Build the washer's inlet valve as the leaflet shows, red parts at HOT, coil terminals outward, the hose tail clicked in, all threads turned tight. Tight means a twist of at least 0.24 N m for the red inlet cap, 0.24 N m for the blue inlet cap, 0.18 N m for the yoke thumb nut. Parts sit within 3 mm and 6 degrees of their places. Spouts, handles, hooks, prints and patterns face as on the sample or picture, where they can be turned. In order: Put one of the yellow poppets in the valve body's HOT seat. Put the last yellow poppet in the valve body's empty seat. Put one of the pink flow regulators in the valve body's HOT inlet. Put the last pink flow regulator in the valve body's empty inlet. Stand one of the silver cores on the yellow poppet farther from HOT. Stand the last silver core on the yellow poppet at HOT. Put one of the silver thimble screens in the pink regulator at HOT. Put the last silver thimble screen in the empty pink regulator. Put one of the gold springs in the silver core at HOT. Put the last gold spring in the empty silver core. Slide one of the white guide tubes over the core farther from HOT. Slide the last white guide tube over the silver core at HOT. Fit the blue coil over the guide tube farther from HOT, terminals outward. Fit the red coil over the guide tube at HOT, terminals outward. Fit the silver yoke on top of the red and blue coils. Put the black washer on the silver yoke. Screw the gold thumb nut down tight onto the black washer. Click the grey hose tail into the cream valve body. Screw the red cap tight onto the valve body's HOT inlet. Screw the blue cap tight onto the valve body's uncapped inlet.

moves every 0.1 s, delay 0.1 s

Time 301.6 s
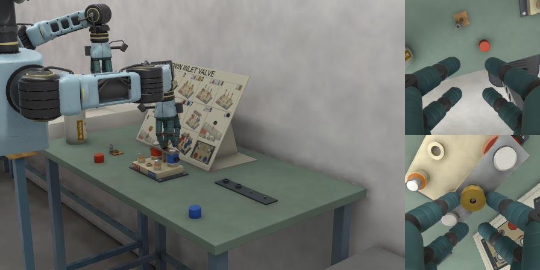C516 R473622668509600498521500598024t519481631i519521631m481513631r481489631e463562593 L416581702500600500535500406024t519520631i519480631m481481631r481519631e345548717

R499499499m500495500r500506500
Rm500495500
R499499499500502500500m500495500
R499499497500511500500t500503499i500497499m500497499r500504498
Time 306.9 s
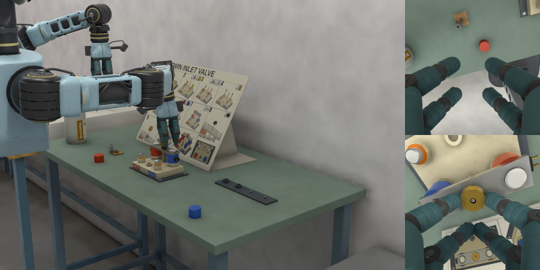C516 R473622671508600502473500596021t518482631i519520631m481508631r481495631e463564593 L416581702500600500535500406024t519520631i519480631m481481631r481519631e345548717

R498497502500477500500t500491500i500508500m500513500r500483500
R497498503500460500500t500494500i500506500m500513500
R495499505500446500500t500499500i500501500
R493499505501436500500i500497500
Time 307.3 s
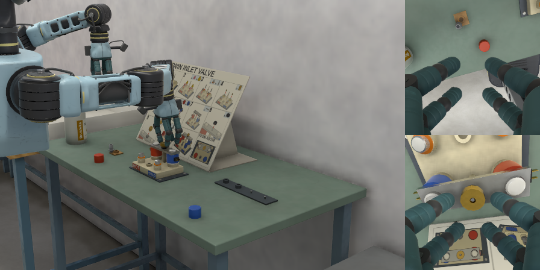C516 R473621672507600504448500585036t518474631i519526631m481519631r481481631e463564593 L416581702500600500535500406024t519520631i519480631m481481631r481519631e345548717

R492499505501432500500
R490499503501430500500i500498500
R489499501500430500500
R489499499500430500500
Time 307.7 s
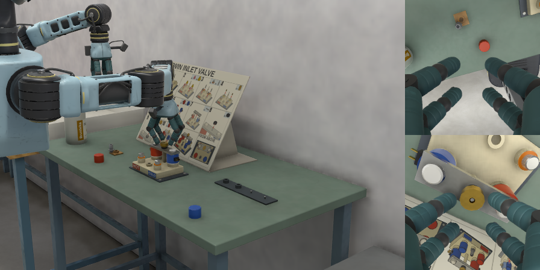C516 R470621673503600508407500537030t518477631i519523631m481523631r481477631e463564592 L416581702500600500535500406024t519520631i519480631m481481631r481519631e345548717

R489500498500430500500
R490500496500429501500
R491500494501429501500
R492499492501429501500
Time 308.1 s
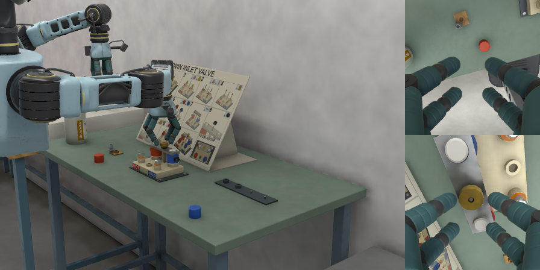C516 R467621673497600508407500462030t518477631i519523631m481523631r481477631e463565593 L416581702500600500535500406024t519520631i519480631m481481631r481519631e345548717

R493499490501430500500
R495499489500430500500
R496499488500430500500
R498499488500429500500
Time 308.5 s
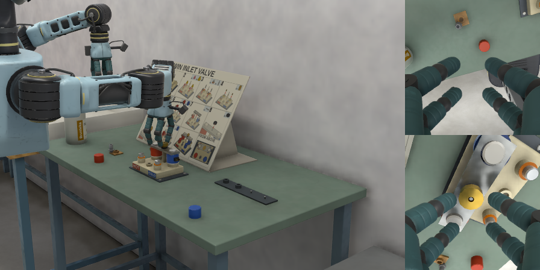C516 R465621671492600503460500408030t518477631i519523631m481523631r481477631e463565593 L416581702500600500535500406024t519520631i519480631m481481631r481519631e345548717

R500500488500429500500
R503500489500429500500
R505499489500430501500
R506499490500430501500
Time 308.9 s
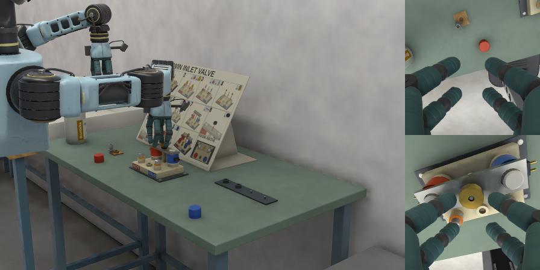C516 R465621667493600496544500410030t518477631i519523631m481523631r481477631e463565593 L416581702500600500535500406024t519520631i519480631m481481631r481519631e345548717

R507499492500429501500
R508499494501429500500
R509499495501429500500
R510499497500430500500
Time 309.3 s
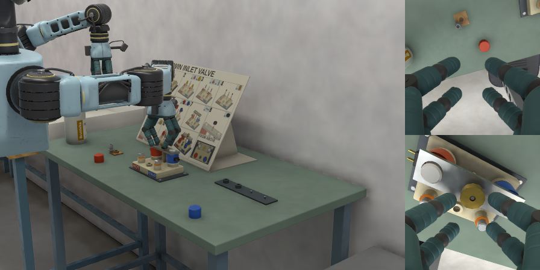C516 R467621665497600492594500467030t518477631i519523631m481523631r481477631e462564593 L416581702500600500535500406024t519520631i519480631m481481631r481519631e345548717

R510500499500430500500
R510500501500430500500
R509500503500429500500
R508499505500429500500
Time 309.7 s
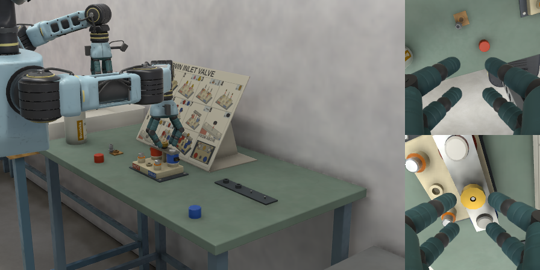C516 R471621665504600492591500542030t518477631i519523631m481523631r481477631e463563593 L416581702500600500535500406024t519520631i519480631m481481631r481519631e345548717

R506499506500431500500
R505499506500440500500
R503500505500452500500
R502500502500470500500
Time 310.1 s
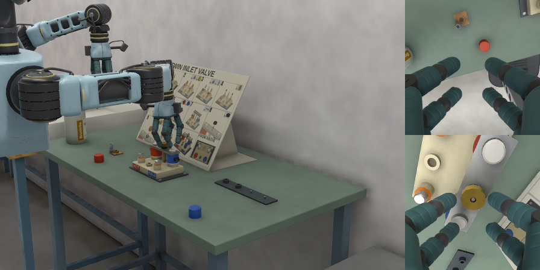C516 R473621668508600496541500591030t518477631i519523631m481523631r481477631e463562593 L416581702500600500535500406024t519520631i519480631m481481631r481519631e345548717

R500500500500484500500
R500500499
hold
hold
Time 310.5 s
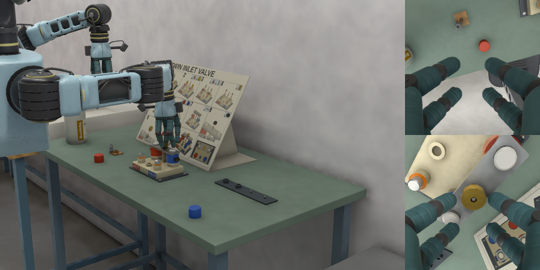C516 R473621668509600498522500598030t518477631i519523631m481523631r481477631e463562593 L416581702500600500535500406024t519520631i519480631m481481631r481519631e345548717

hold
R499500499t500504500i500496500m500496500r500505500
hold
R499501498t500504500i500496500m500496500r500505500
Rt500504500i500499500m500496500r500505500
R500500498t500504500i500501500m500496500r500505500
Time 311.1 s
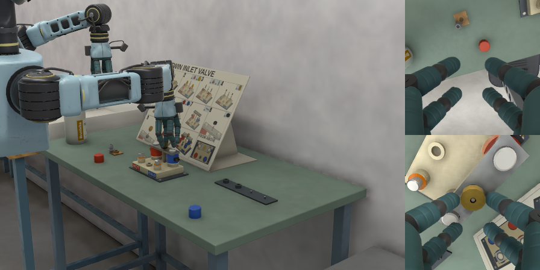C516 R473621668509600498522500598024t518480631i519521631m481519631r481481631e463562593 L416581702500600500535500406024t519520631i519480631m481481631r481519631e345548717

Rt500499500m500496500r500505500
Rm500496500r500505500
Rm500496500r500505500
Rm500496500r500505500
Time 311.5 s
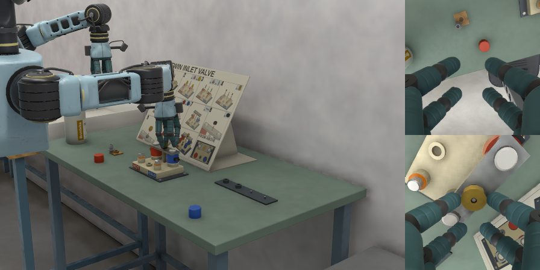C516 R473622668509600498522500598025t518481631i519522631m481515631r481487631e463562593 L416581702500600500535500406024t519520631i519480631m481481631r481519631e345548717

Rm500496500r500505500
Rm500496500r500505500
R499499498500502500500m500496500r500505500
R499499497500511500500i500499500m500499500r500501499
